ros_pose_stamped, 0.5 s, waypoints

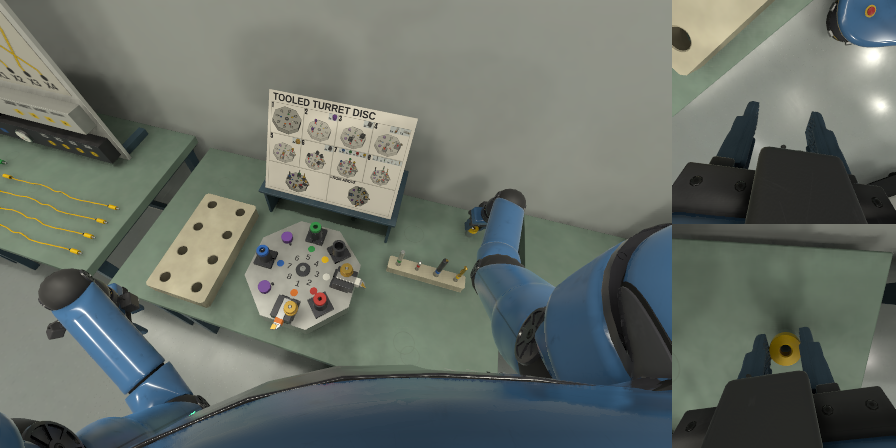R 523 -576 852, 25 -7 -96, -25 -97 0, 32. L 375 424 972, 0 0 -100, -97 -25 0, 52. Base. Head -11 58. Camera 98 -14 1718, 52 -10 -85, -20 -98 0
right_pose: {position: {x: 0.5227, y: -0.5758, z: 0.8522}, orientation: {x: 0.983, y: -0.127, z: 0.132, w: 0.019}}
right_gripper: {position: 0.0324}
left_pose: {position: {x: 0.3750, y: 0.4241, z: 0.9723}, orientation: {x: 0.792, y: -0.611, z: 0.001, w: 0.000}}
left_gripper: {position: 0.0516}
base: {forward: 0.0000, left: 0.0000, turn_left: 0.000}
head: {pan: -0.199, tilt: 1.016}

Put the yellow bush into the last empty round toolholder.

right_pose: {position: {x: 0.5198, y: -0.5102, z: 0.9051}, orientation: {x: 0.983, y: -0.127, z: 0.132, w: 0.019}}
right_gripper: {position: 0.0224}
left_pose: {position: {x: 0.3750, y: 0.4242, z: 0.9723}, orientation: {x: 0.792, y: -0.611, z: 0.002, w: 0.000}}
base: {forward: -0.0001, left: -0.0002, turn_left: 0.000}
head: {pan: -0.197, tilt: 1.016}
